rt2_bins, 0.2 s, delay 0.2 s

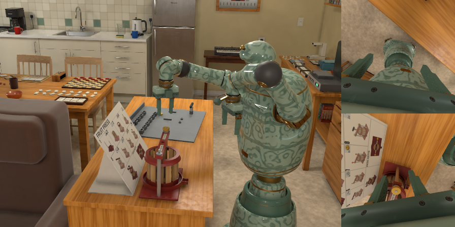R 542 -89 267, 2 0 -100, -100 -10 -2, 47. L 288 73 226, 0 0 -100, 0 -100 0, 110. Base. Camera 1010 1388 832, -30 -89 -35, -95 31 2

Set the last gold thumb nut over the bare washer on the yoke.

0 118 89 117 129 128 144 145 128 128 128 128 128 128 0 128 128 128
